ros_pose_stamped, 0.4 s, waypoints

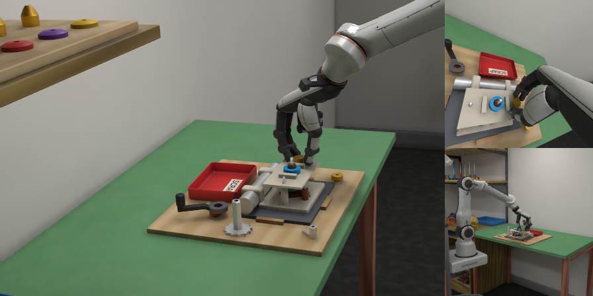R 594 -58 101, 0 1 -100, 94 -35 -1, 29, tips 21 42 176, 33 93 178, 9 92 177, -14 57 92, -30 56 83. Base. Camera -66 1254 659, 52 -78 -34, -84 -53 -6
pose: {position: {x: 0.5938, y: -0.0584, z: 0.1015}, orientation: {x: -0.823, y: -0.569, z: 0.000, w: 0.004}}
gripper: {position: 0.0294}
thumb: {thumb_x: 0.0210, thumb_y: 0.0416, thumb_z: 0.1758}
index: {index_x: 0.0333, index_y: 0.0928, index_z: 0.1777}
middle: {middle_x: 0.0091, middle_y: 0.0918, middle_z: 0.1771}
ring: {ring_x: -0.0141, ring_y: 0.0573, ring_z: 0.0919}
little: {little_x: -0.0302, little_y: 0.0560, little_z: 0.0831}
base: {forward: 0.0000, left: 0.0000, turn_left: 0.000}

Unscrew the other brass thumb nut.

pose: {position: {x: 0.5932, y: -0.0584, z: 0.0996}, orientation: {x: -0.822, y: -0.570, z: 0.000, w: 0.004}}
gripper: {position: 0.0017}
thumb: {thumb_x: 0.0257, thumb_y: 0.0793, thumb_z: 0.1622}
index: {index_x: 0.0312, index_y: 0.0729, index_z: 0.1715}
middle: {middle_x: 0.0077, middle_y: 0.0737, middle_z: 0.1704}
ring: {ring_x: -0.0140, ring_y: 0.0575, ring_z: 0.0853}
little: {little_x: -0.0290, little_y: 0.0573, little_z: 0.0781}
base: {forward: 0.0002, left: 0.0000, turn_left: 0.000}
